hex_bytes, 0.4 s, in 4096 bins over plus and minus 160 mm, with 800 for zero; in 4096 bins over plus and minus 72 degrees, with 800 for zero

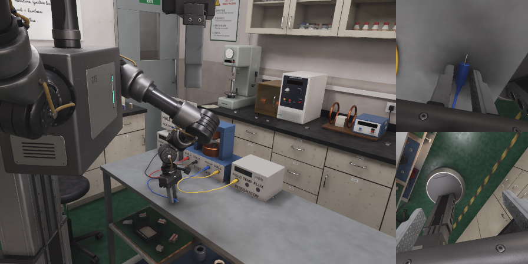R -3 52 418, 0 100 0, -1 0 -100, 110. L -80 694 1103, 15 98 -9, -49 0 -87, 24. Base. Camera 709, 1 32 95, 100 -4 0

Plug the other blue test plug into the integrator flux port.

8008008008008008000007F7802805800800800FEE800800800
